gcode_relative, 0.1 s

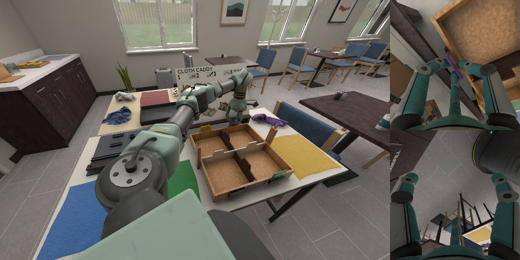R 335 -407 241, 0 0 -100, 0 100 0, 142, tips 0 -82 147, 71 41 147, -71 41 147. L 592 478 91, 0 -3 -100, -25 -97 3, 20, tips 0 17 147, 16 -9 147, -16 -9 148. Base. Head 58 40. Camera 70 71 546, 40 65 -64, 85 -53 0

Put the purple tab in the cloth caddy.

T2 G91 G1 X-0.2 Y0.1 Z5.7 A0.0 B0.0 C0.0 S22.9
T2 M100 (index) -0.3 -1.5 -1.1
